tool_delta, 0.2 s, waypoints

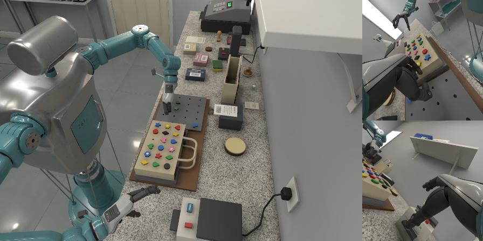R -113 705 319, 66 63 41, 52 -77 37, 96, tips 15 -12 123, 21 106 124, 4 106 125. L -64 754 800, -1 100 1, 3 -1 100, 16, tips 17 -25 107, 17 -69 108, 6 -43 74. Base. Camera 859, 0 72 70, 100 0 0

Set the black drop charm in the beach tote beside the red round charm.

R500500500 L485550506500499512501t500500500i500500500m500500500
